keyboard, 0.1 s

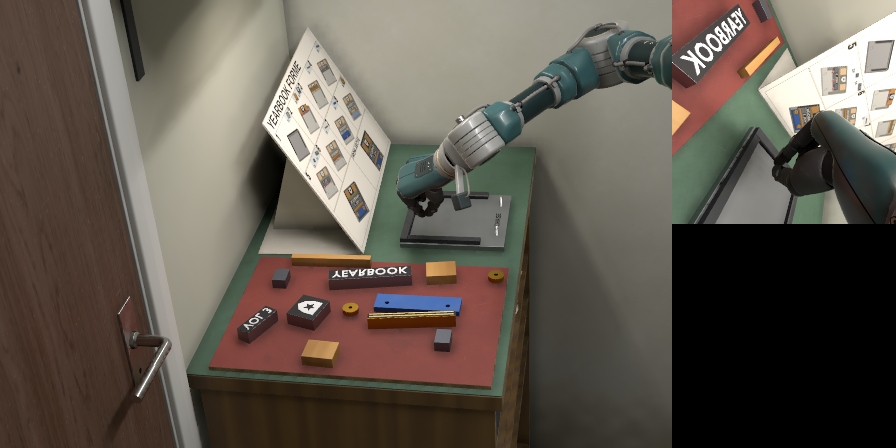R 63 1037 1699, 9 89 44, -98 1 19, 0, tips 15 39 124, 17 50 125, 6 44 68, -10 41 61, -21 40 55. Base. Camera 1096, -5 52 85, 100 9 0

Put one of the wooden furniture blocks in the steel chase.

> d1 r4 s5 q3 z15 thumb 0 -15 1 index -1 16 1 middle 0 0 2 ring 0 -1 2 little 1 -1 2
